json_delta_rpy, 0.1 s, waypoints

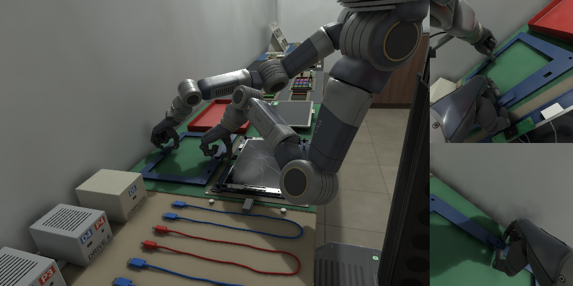R 683 31 5, 1 -1 -100, 100 0 1, 12, tips 17 28 107, 17 66 107, 6 44 73, -10 41 63, -22 39 58. L 480 62 5, 1 -1 -100, -100 0 -1, 15, tips 17 -26 107, 18 -68 108, 7 -43 73, -10 -41 63, -22 -40 57. Base. Camera 173 820 444, 34 -84 -42, -94 -33 -10

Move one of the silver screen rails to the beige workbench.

{"right": {"position": {"x": 0.0, "y": -0.1, "z": 10.0}, "rotation": {"roll": 0.8, "pitch": 0.3, "yaw": -0.1}, "thumb": {"thumb_x": 0.0, "thumb_y": 0.1, "thumb_z": 0.0}, "index": {"index_x": 0.0, "index_y": -0.1, "index_z": -0.1}, "middle": {"middle_x": 0.0, "middle_y": -0.2, "middle_z": 1.4}, "ring": {"ring_x": 0.0, "ring_y": 0.0, "ring_z": 2.0}, "little": {"little_x": 1.0, "little_y": 0.0, "little_z": 2.0}}, "left": {"position": {"x": 0.1, "y": 0.0, "z": 0.0}, "rotation": {"roll": 0.9, "pitch": 0.2, "yaw": -0.2}, "thumb": {"thumb_x": 0.0, "thumb_y": -0.1, "thumb_z": 0.0}, "index": {"index_x": 0.0, "index_y": -0.1, "index_z": 0.0}, "middle": {"middle_x": 0.0, "middle_y": -0.7, "middle_z": -0.1}, "ring": {"ring_x": 0.0, "ring_y": 1.1, "ring_z": 2.1}, "little": {"little_x": 0.0, "little_y": -0.1, "little_z": 1.3}}, "base": {"forward": -0.5, "left": 0.1, "turn_left": 0.0}}
